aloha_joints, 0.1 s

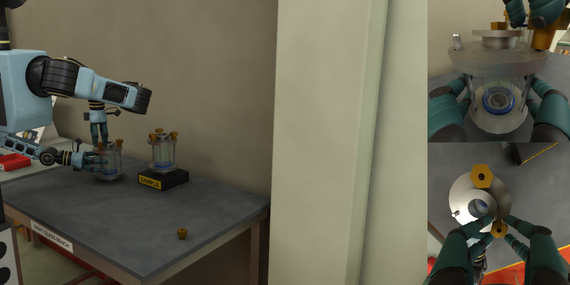R joints 69 16 -81 93 -110 94 22, 432 3 175, 0 0 -100, -60 -80 0, 21, tips 19 -19 131, 19 18 131, -19 18 131, -19 -19 131. L joints 18 39 -67 89 -142 -16 -92, 469 22 74, 62 -77 -17, -78 -63 0, 84, tips 19 50 132, 19 -51 132, -19 -51 132, -19 50 132. Torso joints 841. Base. Camera -738 -1191 617, 84 48 -27, 50 -87 0
[0.319, 0.676, -1.161, 1.557, -2.486, -0.274, -1.606, 0.76, 0.019, 0.050, 0.132, 0.019, -0.051, 0.132, -0.019, -0.051, 0.132, -0.019, 0.050, 0.132, 1.206, 0.280, -1.418, 1.629, -1.918, 1.633, 0.387, 0.19, 0.019, -0.019, 0.131, 0.019, 0.018, 0.131, -0.019, 0.018, 0.131, -0.019, -0.019, 0.131, 0.841, 0.000, 0.000, 0.000]

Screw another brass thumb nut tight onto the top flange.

[0.318, 0.678, -1.160, 1.561, -2.484, -0.270, -1.605, 0.62, 0.019, 0.028, 0.132, 0.019, -0.020, 0.131, -0.019, -0.023, 0.131, -0.019, 0.024, 0.131, 1.258, 0.283, -1.474, 1.625, -1.869, 1.594, -0.254, 0.19, 0.019, -0.019, 0.131, 0.019, 0.019, 0.131, -0.019, 0.018, 0.131, -0.019, -0.019, 0.131, 0.841, 0.000, 0.000, 0.000]
